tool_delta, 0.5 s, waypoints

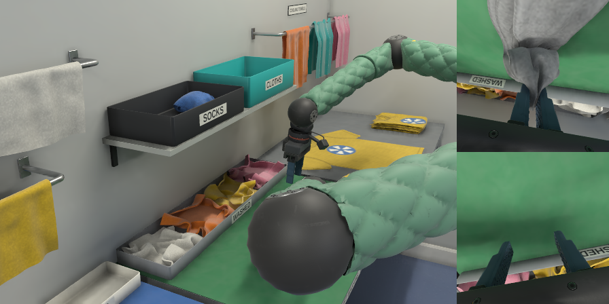R 199 581 1365, -8 100 5, -48 0 -88, 60. L 84 594 1034, -43 73 53, -73 6 -68, 10. Base. Camera 684, 0 34 94, 100 1 0

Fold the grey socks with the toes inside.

R500500500 L541497499507474512498 B500500500
